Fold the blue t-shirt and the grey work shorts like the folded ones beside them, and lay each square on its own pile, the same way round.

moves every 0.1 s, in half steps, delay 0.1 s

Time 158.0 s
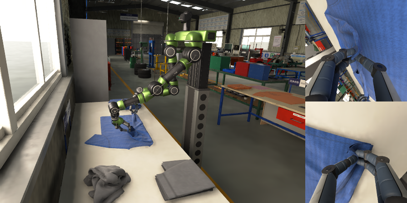C516 R456674742500600500579500561000t500495640i512507644m488507644e556612753 L456668620567571522426564521000t500503645i512490645m488493648e509582628

Lt500485492i500507497m500516492
hold
hold
R500502500 L503502500500500503500
R500504500 L503506500498500504500
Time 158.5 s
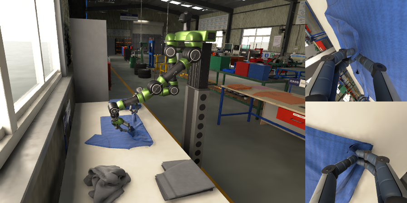C516 R456674742500600500579500561000t500495640i512507644m488507644e556612753 L456668620568570522426564521000t500503645i512489645m488492648e507581627

R500508500 L504510502498500507500
R502508499 L504512502498500507500
R503510500 L504512502498500507500
R500508500 L504512502m500516493
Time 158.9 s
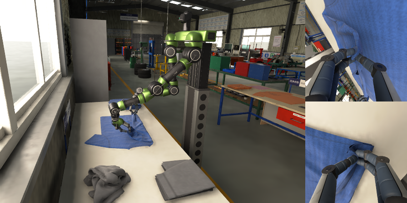C516 R455675742500600500579500561000t500495640i512507644m488507644e556612753 L456670620565573521424562520000t500503645i512489645m488492648e510584628

R497506500t500513493i500488494m500488494 L503508500498500504500t500492495i500504499m500511495
R494502499t500498501i500501500m500501500 L500500500t500500498i500503500m500504497
R493500498t500487504i500510502m500510502 Lt500514500i500493501m500490498
R492498496t500486505i500511502m500511502 L499494498t500508501i500500502m500496499
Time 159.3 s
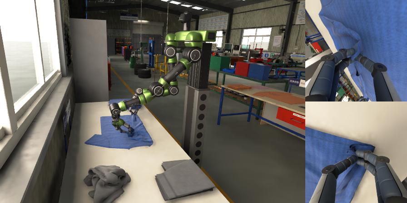C516 R455676742500600500579500561000t500495641i512507644m488507644e555612753 L456671620564574520423561520000t500504645i512489645m488493648e510584628

R491496495t500484504i500514502m500513502 L499494498t500515501i500491502m500488500
R489496496t500493502i500507501m500506501 L499492498t500506500i500497500m500495500
R490496498t500493500i500507500m500507500 L497492500t500510500i500491500m500490500
R490496498i500504500 L497492500t500506500
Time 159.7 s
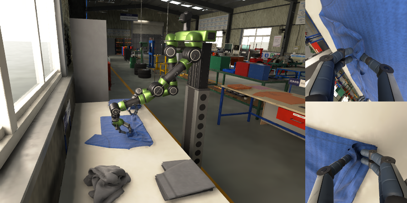C516 R453676742500600500579500561025t500478646i512521646m488520646e553612753 L456671620564574520423561520019t500519645i512483647m488483646e510584628

R493492498t500497500 L496492498499500506500i500495500
R496488498 L497490497498500510500m500498500
R497482500 L499486496496500517500
R496476498 L499482496495502519500
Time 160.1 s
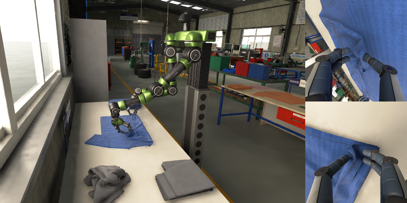C516 R452675741500600500579500561032t500475646i512524646m488524646e552613753 L455670620562576520422559519030t500524645i512477647m488477647e511585628

R495470497 L496480493493502524500
R492468496 L494478492492502525500
R490466498 L491476489492502528500
R487464497 L490472488492502528500
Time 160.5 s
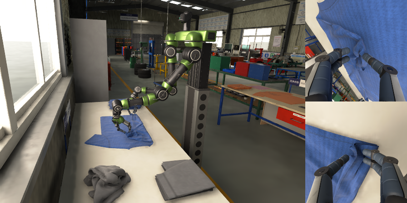C516 R451671741500600500579500561032t500475646i512524646m488524646e551613753 L453667618551584516415549518030t500524645i512477647m488477647e522595631

R486460493 L489470486491502530500
R485458489 L489468483491502530500
R486456480 L488466482491502530500
R486456473 L485464479491502530500
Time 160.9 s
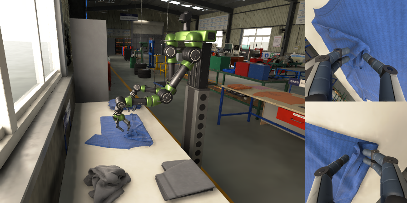C516 R448664740500600500579500561032t500475646i512524646m488524646e548613753 L451662616537592511408535517030t500524645i512477647m488477647e530600633

R485456466 L484462477491502530500
R486456457 L482462476491502530500
R486458452 L482462476491502530500
R486458449 L482462476492502528500
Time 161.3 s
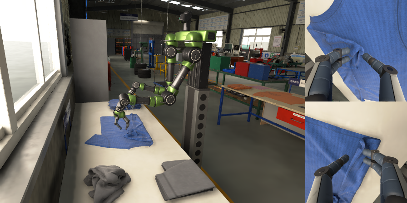C516 R445658734500600500579500561032t500475646i512524646m488524646e544613753 L447657612521598506403520517030t500524645i512477647m488477647e535603634

R486460449 L482464476492502525500
R486462449 L482466476492502525500
R489466452 L484468477492502522500
R491470458 L486472480494502518500
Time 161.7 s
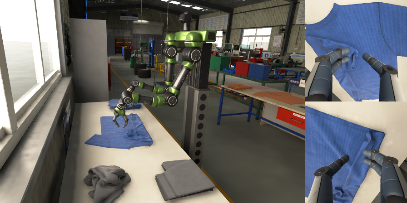C516 R443652726500600500579500561032t500475646i512524646m488524646e540613752 L444652608507600502402507517030t500524645i512477647m488477647e538605634

R494480471 L491480486497500513500
R497488484
hold
hold
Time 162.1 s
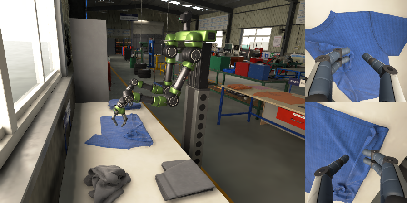C516 R442649721500600500579500561032t500475646i512524646m488524646e538613752 L442649606500600500402500518030t500524645i512477647m488477647e539605634

hold
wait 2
B503500500
B511500500
B523499500
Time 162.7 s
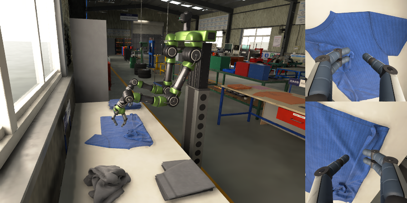C516 R441648721500600500579500561032t500475646i512524646m488524646e536613751 L442648606500600500402500517030t500524645i512477647m488477647e538605633

B534499499
B542499499
B548499499
B550498500
